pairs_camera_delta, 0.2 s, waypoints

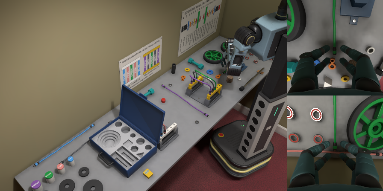R 904 -438 2480, -6 73 68, -77 -47 43, 24, tips 18 -20 131, 19 20 131, -19 19 131, -19 -19 131. L 659 -239 2268, 3 70 71, 76 45 -48, 24, tips 19 20 131, 19 -20 131, -19 -20 131, -19 20 131. Base. Camera 1447, 0 -73 -68

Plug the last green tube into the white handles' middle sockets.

R: position x=-1 y=+15 z=+12 rotation rx=-0.4 ry=-0.6 rz=-1.0 grip=-11 thumb thumb_x=+0 thumb_y=+2 thumb_z=-1 index index_x=+0 index_y=-5 index_z=-2 middle middle_x=+0 middle_y=-6 middle_z=-2 ring ring_x=+0 ring_y=+5 ring_z=-2 | L: position x=-1 y=+13 z=+14 rotation rx=+0.2 ry=+0.2 rz=+0.0 grip=+1 thumb thumb_x=+0 thumb_y=+1 thumb_z=+1 index index_x=+0 index_y=-1 index_z=+0 middle middle_x=+0 middle_y=+0 middle_z=+0 | base forward=+0 left=-1 turn_left=+0.0
